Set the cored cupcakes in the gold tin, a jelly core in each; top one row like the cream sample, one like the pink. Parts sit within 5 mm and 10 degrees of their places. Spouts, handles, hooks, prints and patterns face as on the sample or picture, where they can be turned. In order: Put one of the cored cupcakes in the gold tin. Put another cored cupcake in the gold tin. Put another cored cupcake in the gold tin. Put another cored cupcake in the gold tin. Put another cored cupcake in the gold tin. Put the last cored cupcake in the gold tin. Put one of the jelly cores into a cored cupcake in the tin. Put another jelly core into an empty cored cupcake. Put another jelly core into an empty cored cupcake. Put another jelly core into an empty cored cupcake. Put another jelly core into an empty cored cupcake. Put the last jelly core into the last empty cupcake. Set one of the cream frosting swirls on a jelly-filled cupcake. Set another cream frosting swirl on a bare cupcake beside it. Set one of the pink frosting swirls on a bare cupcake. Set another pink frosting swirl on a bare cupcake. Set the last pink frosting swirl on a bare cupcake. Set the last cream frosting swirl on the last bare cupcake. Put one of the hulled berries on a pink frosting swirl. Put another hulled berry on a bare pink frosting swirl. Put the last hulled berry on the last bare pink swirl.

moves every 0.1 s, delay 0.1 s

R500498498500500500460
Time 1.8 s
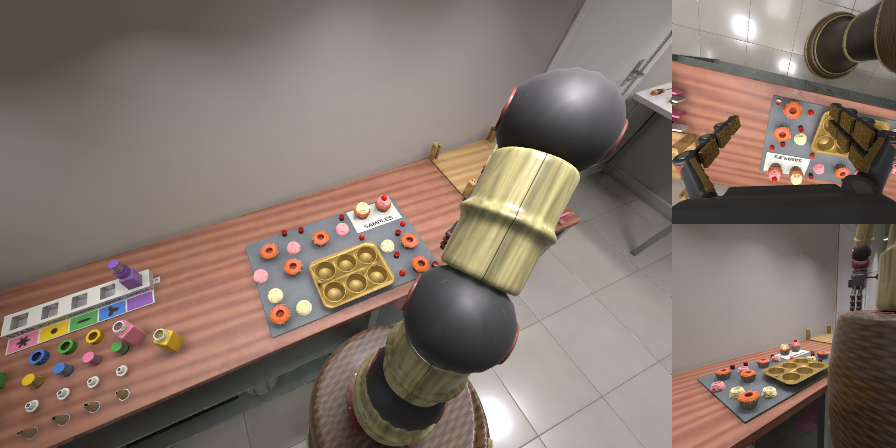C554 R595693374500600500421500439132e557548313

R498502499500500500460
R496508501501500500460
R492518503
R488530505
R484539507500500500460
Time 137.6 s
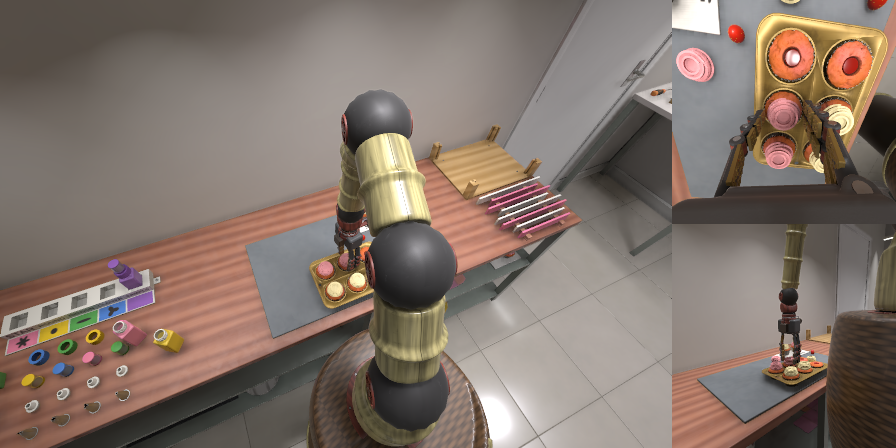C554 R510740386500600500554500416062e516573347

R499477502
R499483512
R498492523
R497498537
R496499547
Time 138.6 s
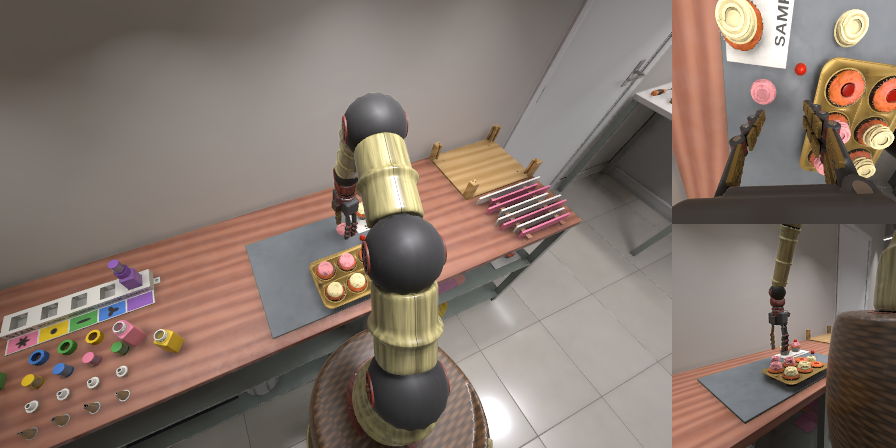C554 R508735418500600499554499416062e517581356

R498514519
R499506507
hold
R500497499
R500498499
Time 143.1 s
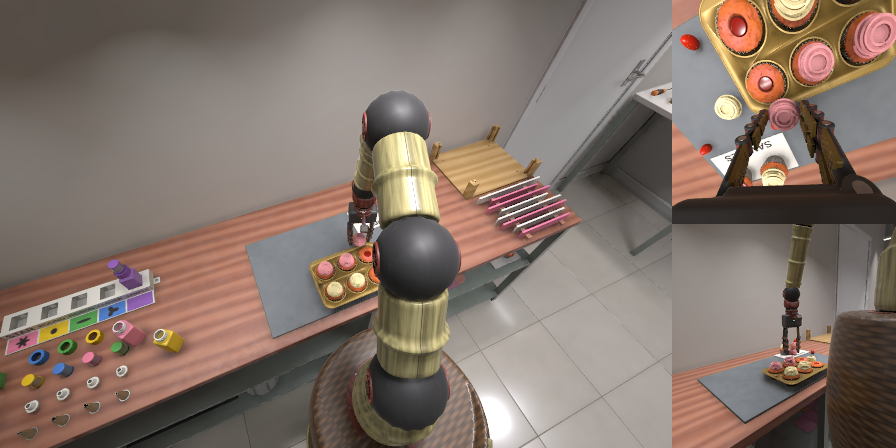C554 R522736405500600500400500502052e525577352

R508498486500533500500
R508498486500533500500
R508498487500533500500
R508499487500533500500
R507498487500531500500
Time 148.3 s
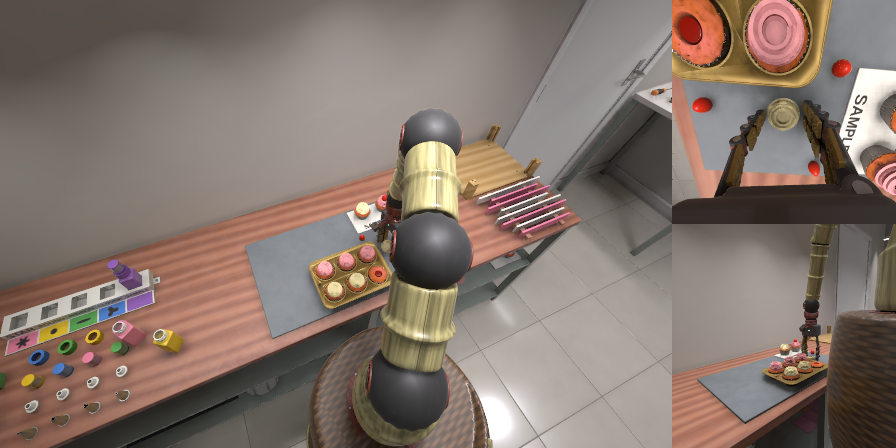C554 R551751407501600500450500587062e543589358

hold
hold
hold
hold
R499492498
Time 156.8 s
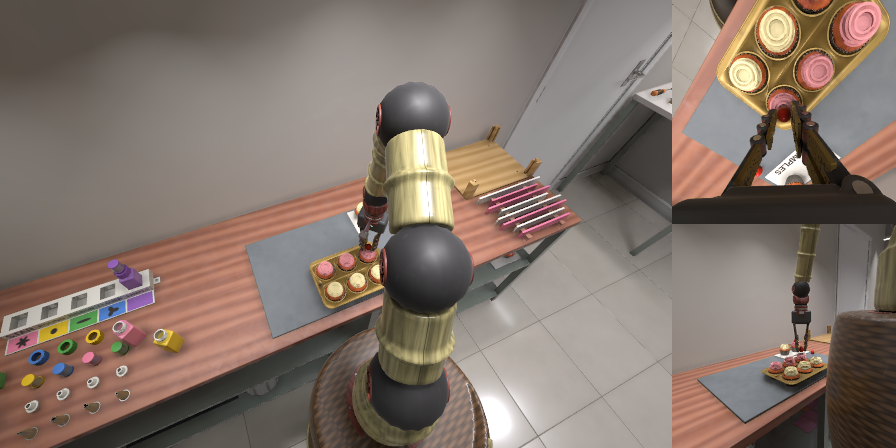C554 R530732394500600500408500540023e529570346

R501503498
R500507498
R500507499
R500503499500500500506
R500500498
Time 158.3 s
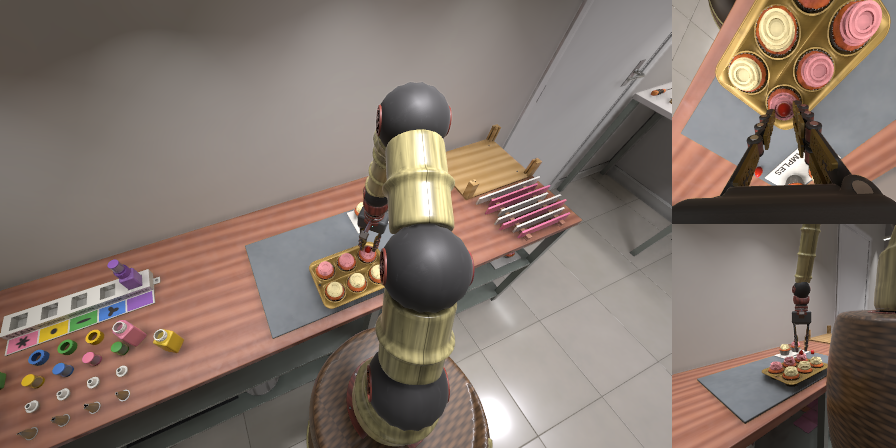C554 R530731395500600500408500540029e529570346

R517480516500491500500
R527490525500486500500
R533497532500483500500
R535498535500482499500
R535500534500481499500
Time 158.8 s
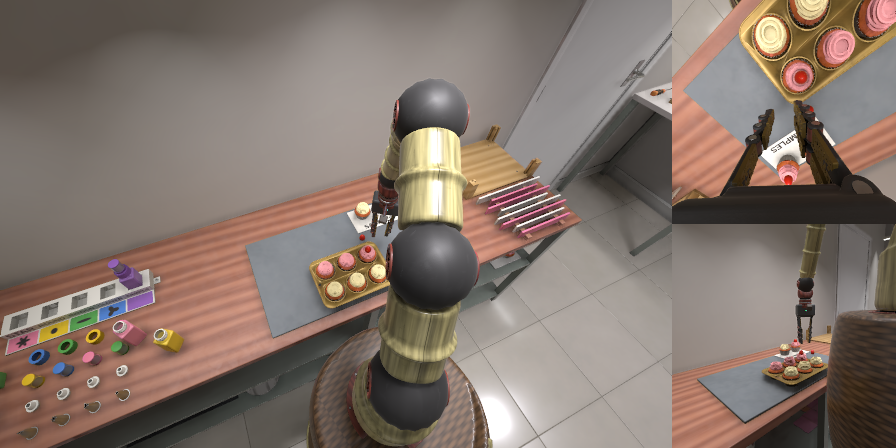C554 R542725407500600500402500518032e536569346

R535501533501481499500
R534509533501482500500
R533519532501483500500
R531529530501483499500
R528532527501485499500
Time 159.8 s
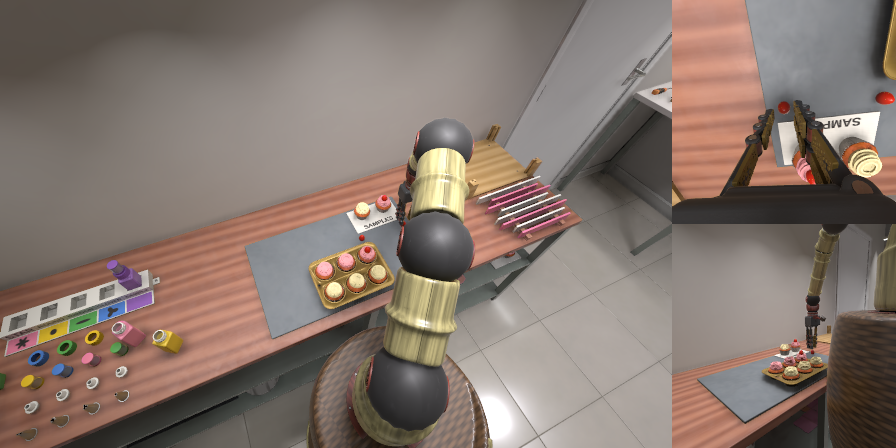C554 R569742433500600499405500468032e551597362

R500498498501500500500
hold
hold
R500506499
R499514498
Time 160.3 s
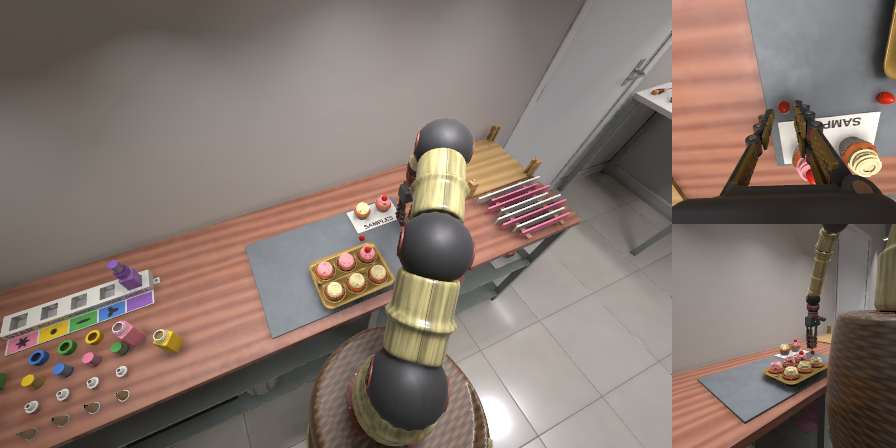C554 R569742434500600500405500468032e551597362

R499517497
R500514499
R500510499
R500506498
Re500506507
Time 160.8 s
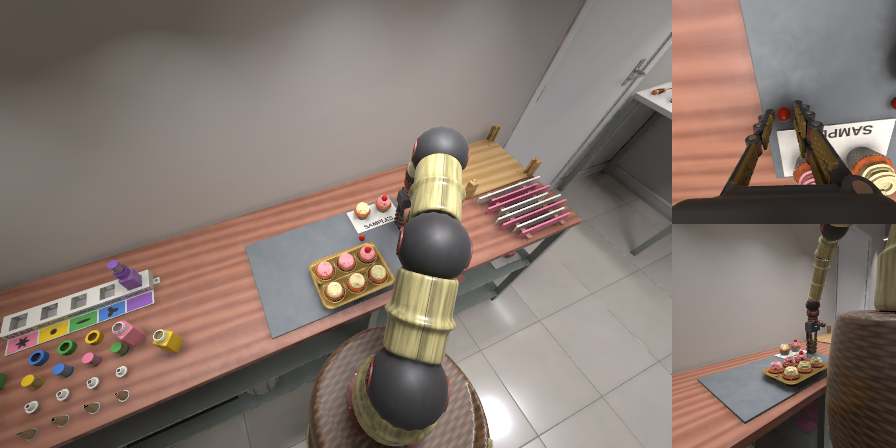C554 R569751434500600500405500468032e552603364

R500499498
hold
R500498499500500500490
hold
hold
hold
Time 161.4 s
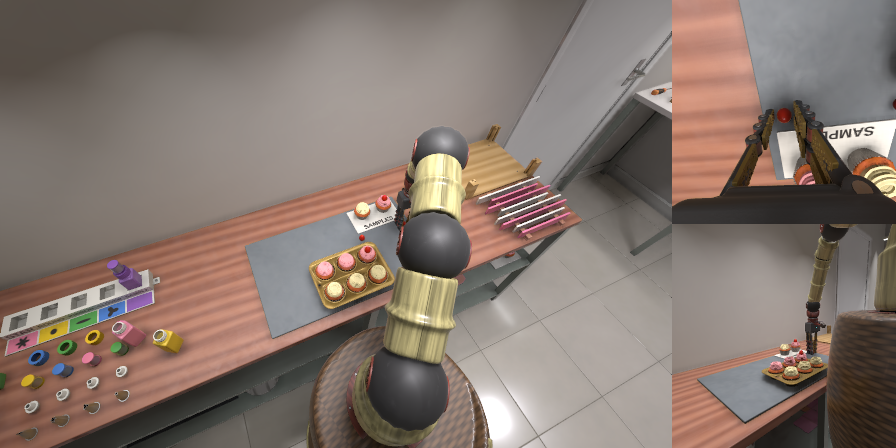C554 R569751434500600500405500468032e552604365

hold
hold
hold
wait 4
R499497498
hold
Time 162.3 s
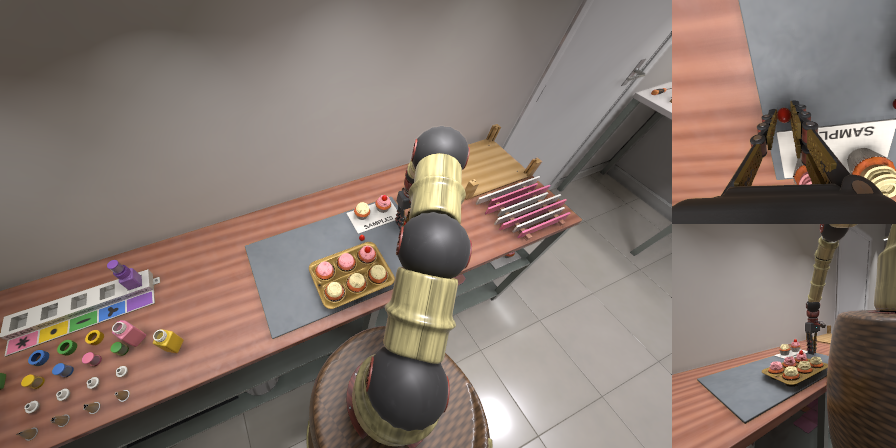C554 R569751434500600500405500468022e552604365

hold
hold
R499492497
R496484495
R487473489
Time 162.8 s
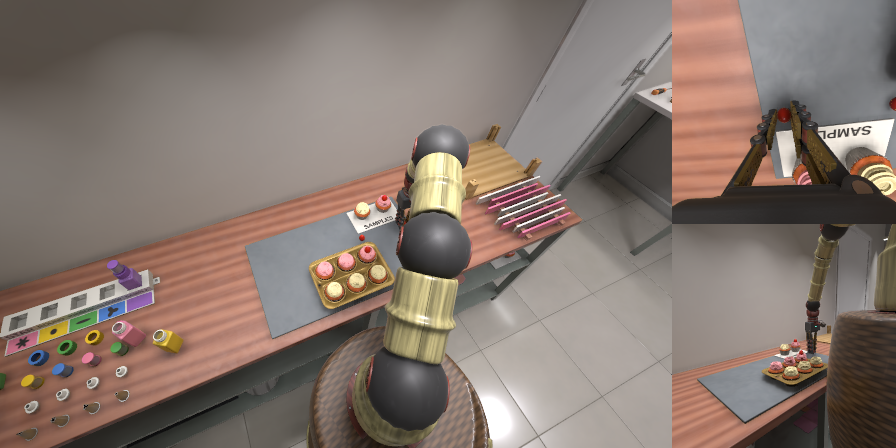C554 R569749433500600500405500468022e552602364

R478465481
R471462476
R467465472
R465469470
R463473470
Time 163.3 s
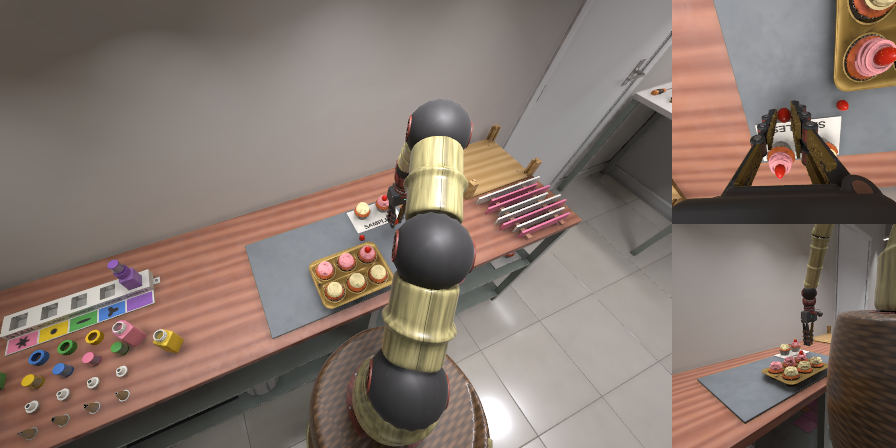C554 R555732422501600501405501468022e545584357

R461481468
R460489466
R458495465
R457497465
R458499465
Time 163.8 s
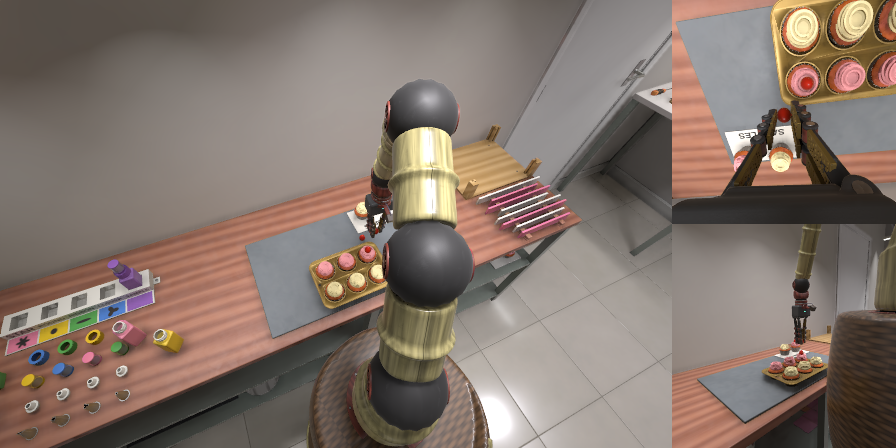C554 R534726406501600501405501468022e533570347

R459500465
R460504466
R463508469
R472512476
R482513485
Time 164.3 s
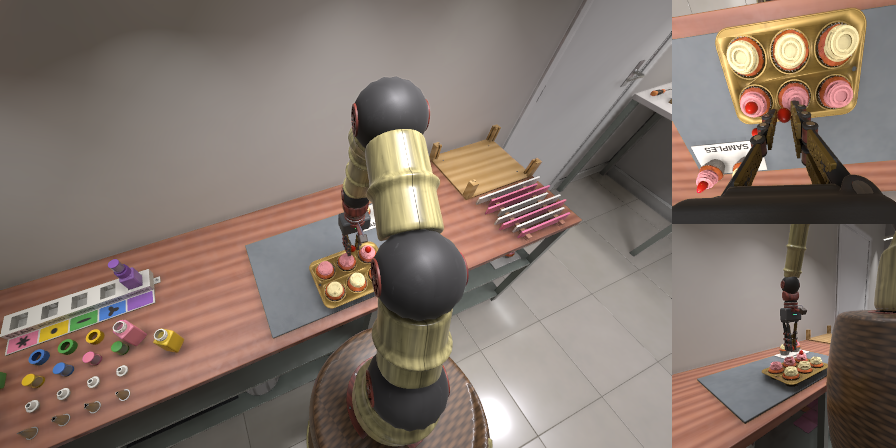C554 R513728389501600501405501468022e520566342

R492508492
hold
hold
hold
hold
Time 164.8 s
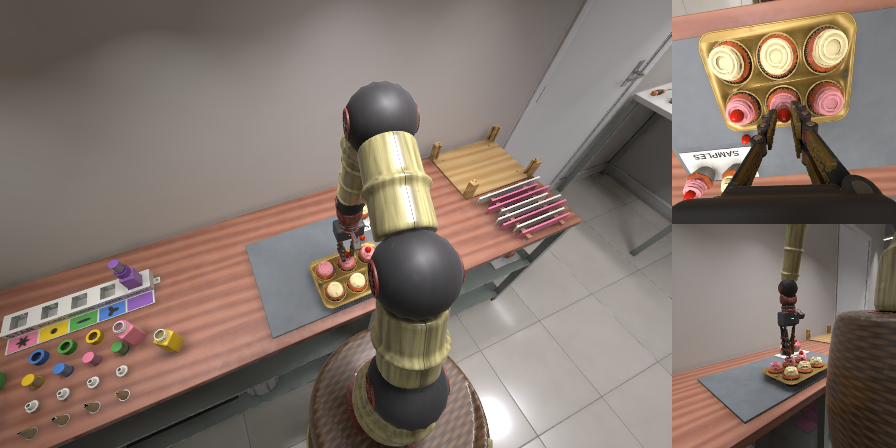C554 R510732386500600500405500468022e517568342

R499503499
R500507499
R500507499
R500504499500500500506
hold
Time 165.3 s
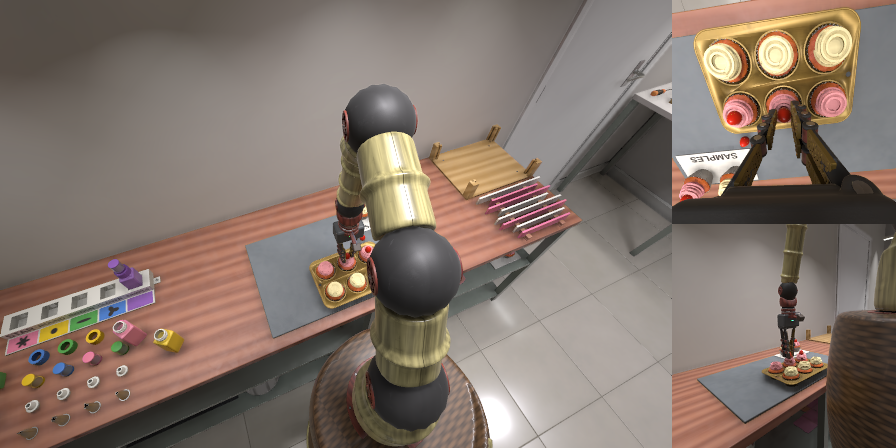C554 R510735386500600500405500468022e517570344

hold
hold
R500499498
hold
hold
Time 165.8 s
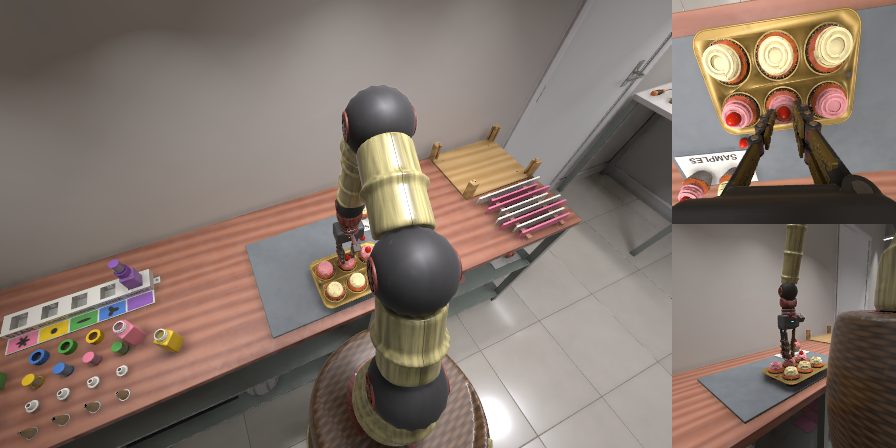C554 R510735386500600500405500468028e516570344

hold
R500493499
R500486499500500500504
R500480499
R501477500
R504482508
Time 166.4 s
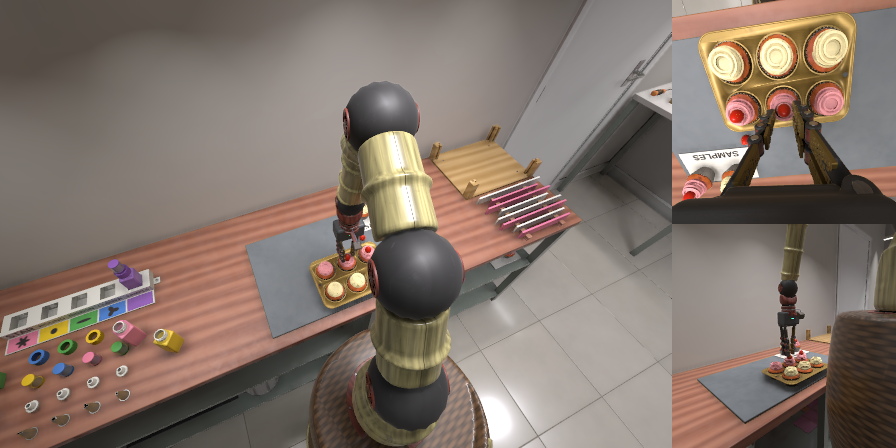C554 R510731386500600500405500468028e517567341

R509491516
R515499527500500500500
R519504536
R521512538
R521519537
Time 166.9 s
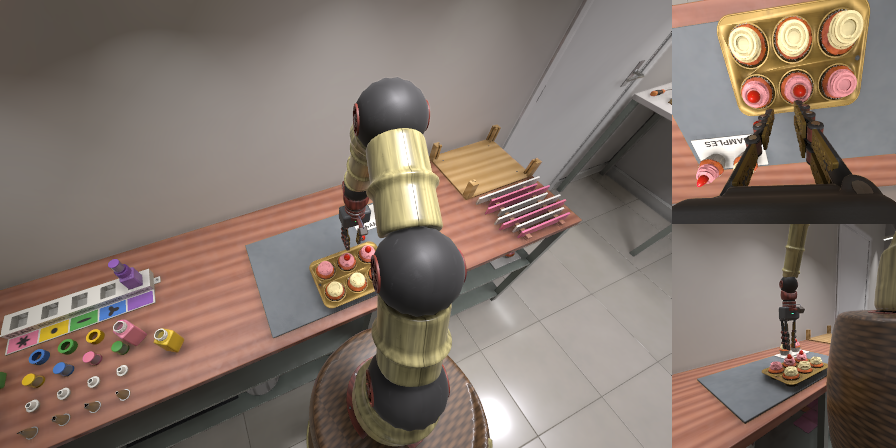C554 R516727398500600500405500468032e521568345

R519525533
R516526530
R512521521
R508513514
R504505506
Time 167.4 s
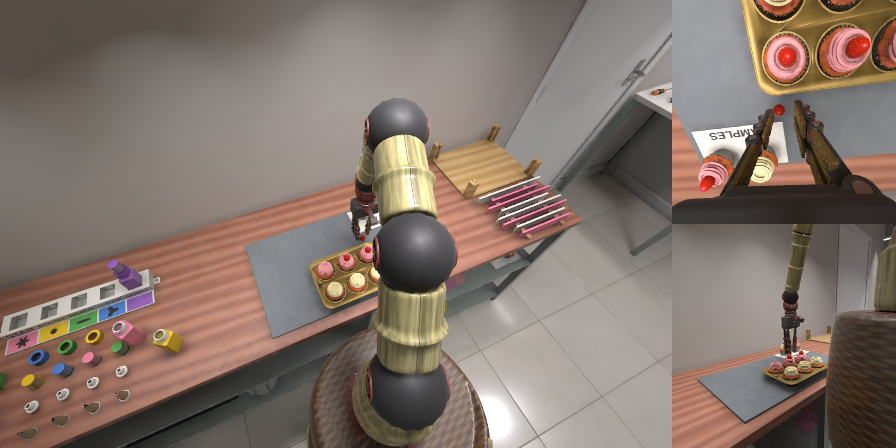C554 R525740415500600499405500468032e526584356

hold
hold
hold
R500507499
R500515499
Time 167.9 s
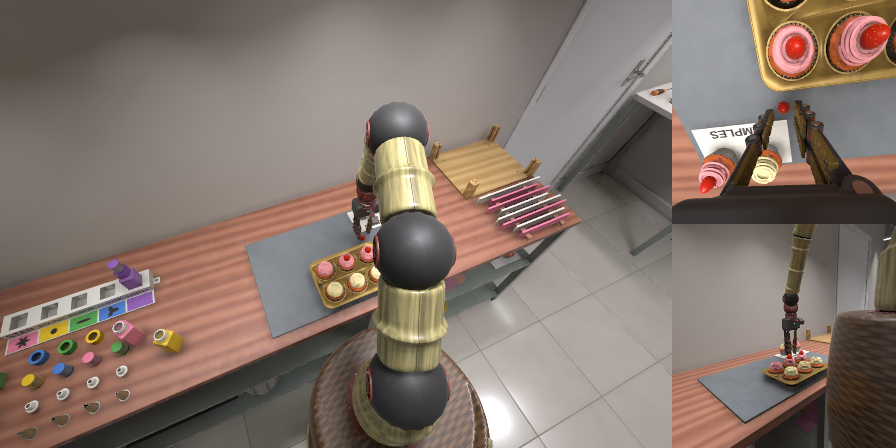C554 R526742417500600500405500468032e527585358

R500518498
R500514499
R500510498
R500506498
hold
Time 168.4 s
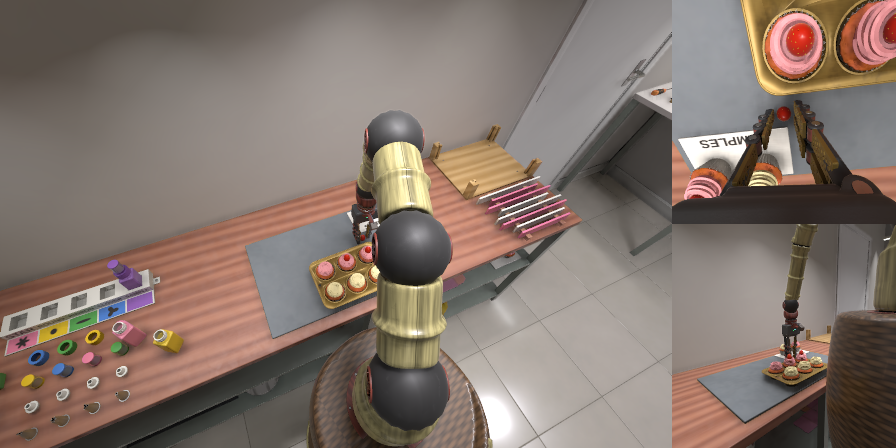C554 R526750417500600500405500468032e527592361

hold
R499498499501500500490
hold
R500498498500500500500
hold
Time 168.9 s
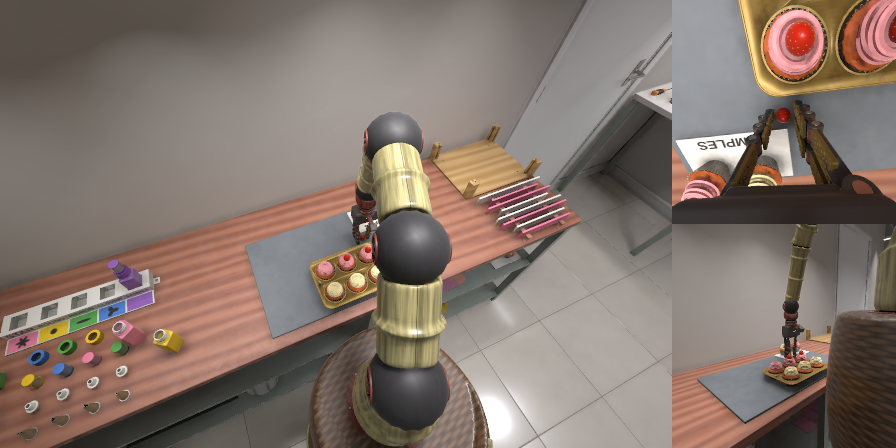C554 R526751417500600501405500468032e527593361

hold
hold
hold
hold
R500493499
R499486498
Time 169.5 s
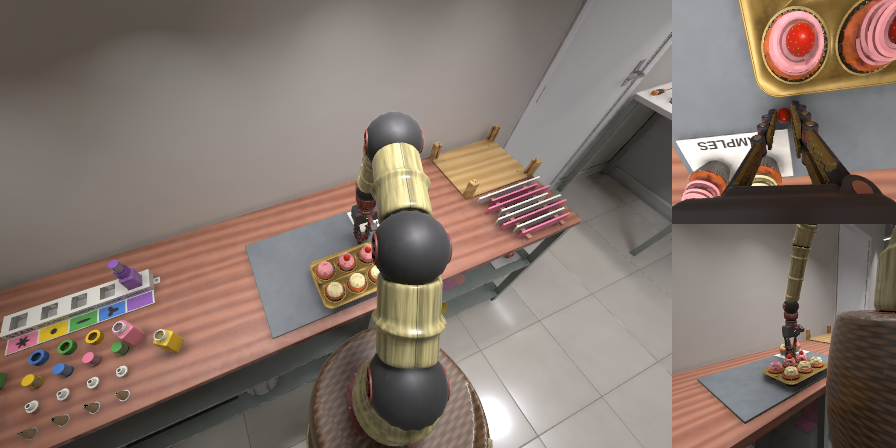C554 R526751417500600500405500468022e527593361

R498475496
R495466493
R488462486
R480463477
R473469470
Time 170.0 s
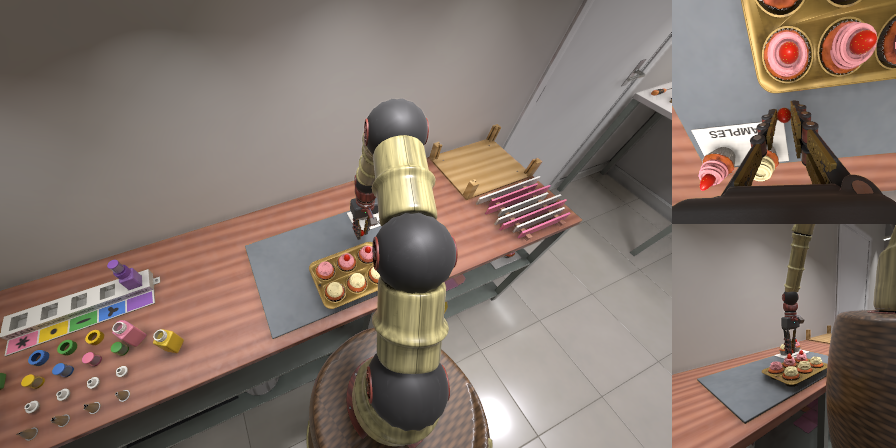C554 R524738414500600501405500468022e525581355

R470476467
R468486463
R467492463
R467497461
R466498462
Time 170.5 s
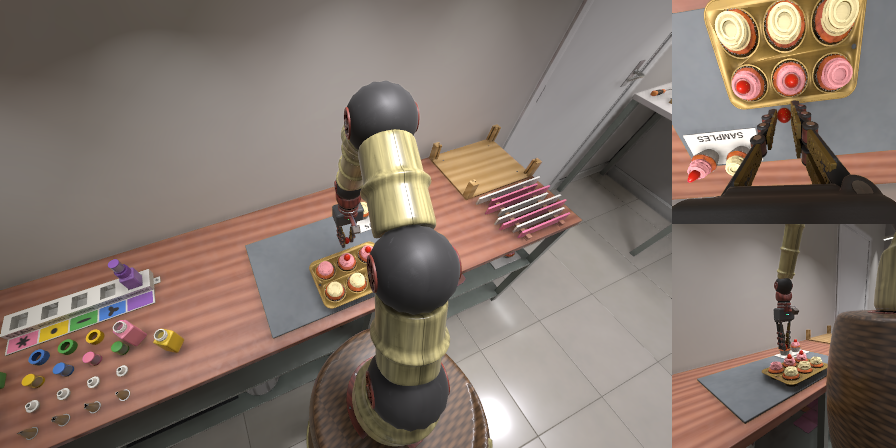C554 R508728397501600501405501468022e516568344

R468502463
R471505467
R478509475
R487510484
R495506493
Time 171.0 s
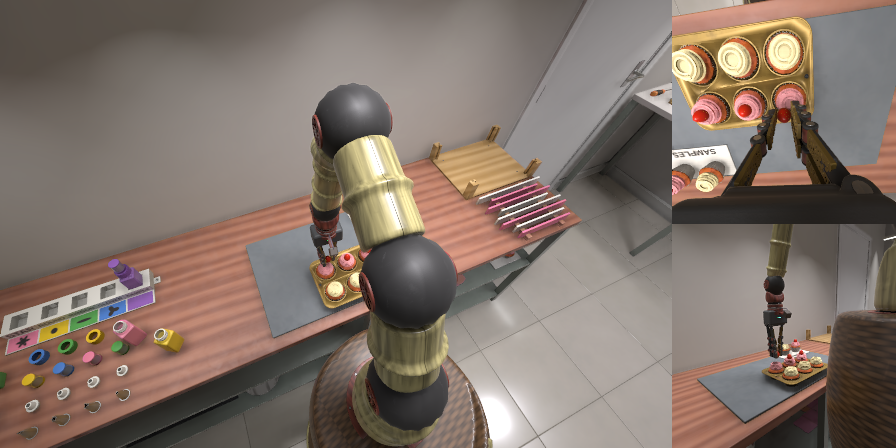C554 R492730380501600501405501468022e506566337

R499501498
hold
hold
hold
hold
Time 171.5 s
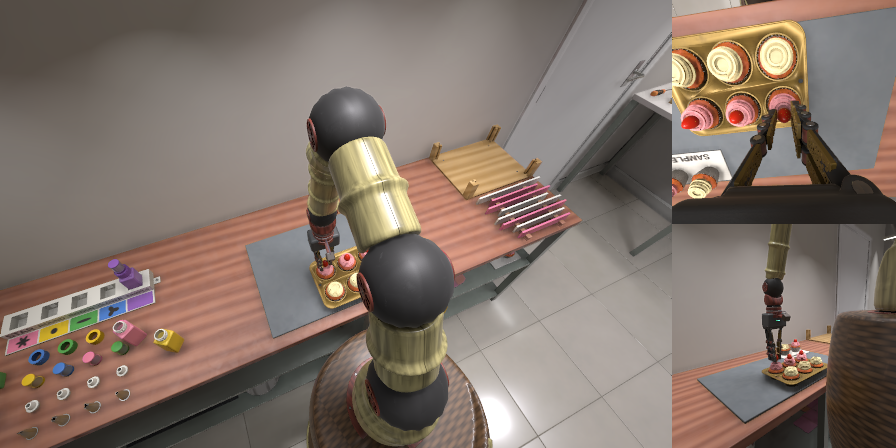C554 R491732378500600500405500468022e504567337

R501499499
hold
hold
R500499499
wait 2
R501502500
R501505500
R501506499
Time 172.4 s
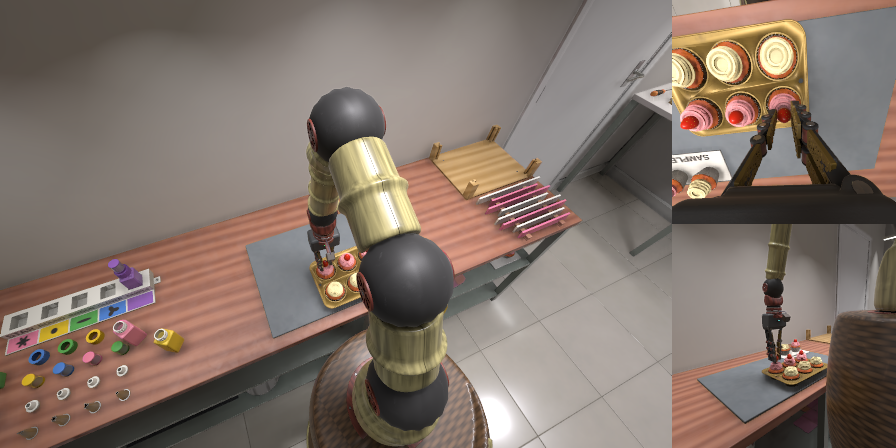C554 R491733378500600500405500468022e504568338

R500503498500500500506
R500501498
hold
hold
hold
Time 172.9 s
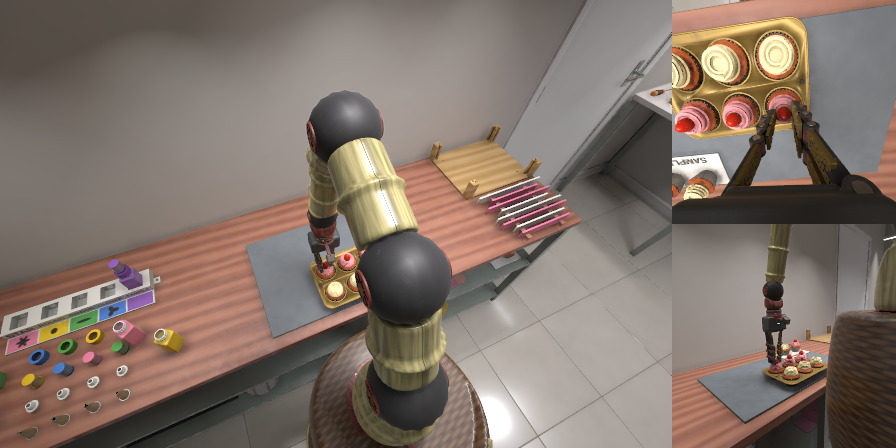C554 R491735378500600500405500468027e504569339

hold
R501493499
R501487499500500500532
R501477500
R503469502
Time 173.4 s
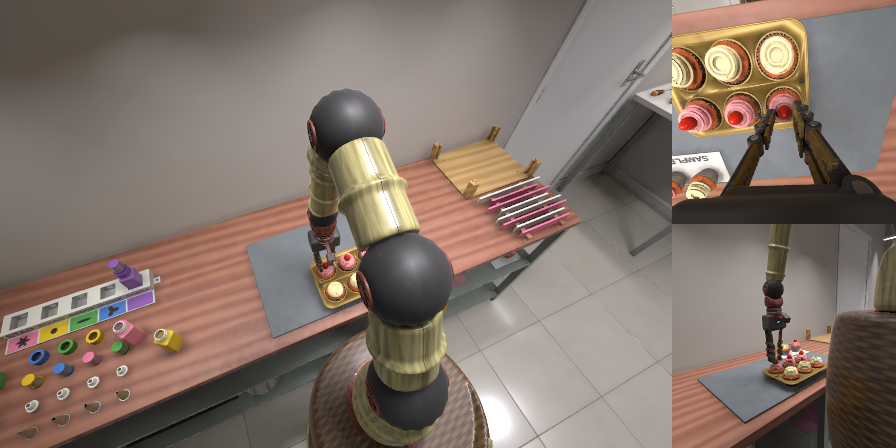C554 R491733378500600500405500468028e505568338

R506464507
R510463512
R513464516
R514466518
R511475514
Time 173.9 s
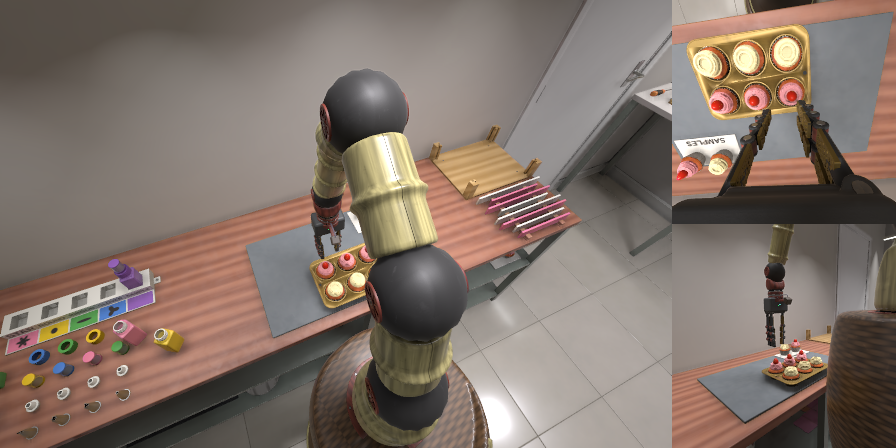C554 R495715383500600500405500468046e510557330

R507484509
R503492503
hold
R500498498
hold
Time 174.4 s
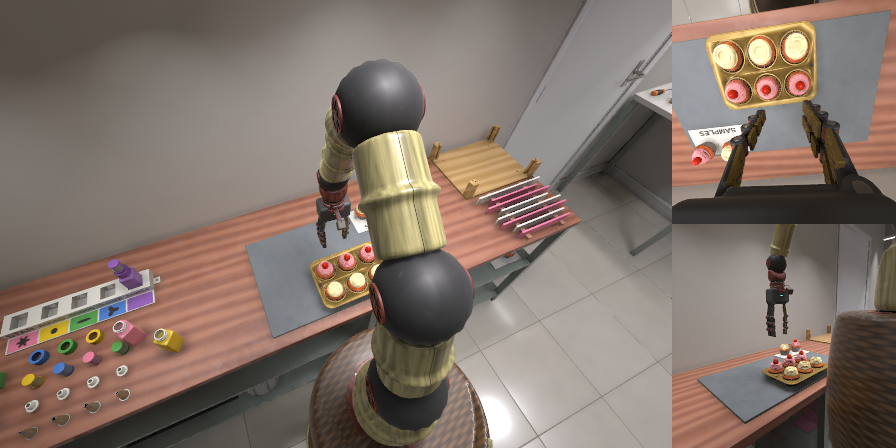C554 R498708387500600500405500468060e513553328

hold
hold
hold
hold
hold
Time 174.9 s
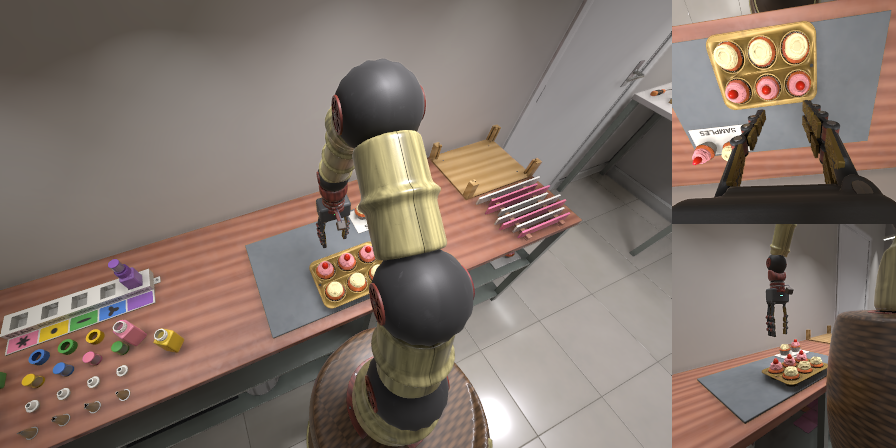C554 R498708387500600500405500468060e513553328

hold
hold
hold
hold
hold
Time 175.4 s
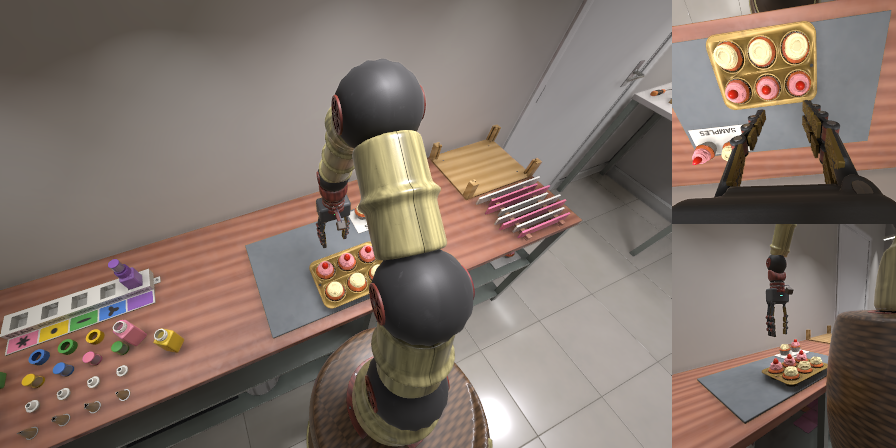C554 R498708387500600500405500468060e513553328

done
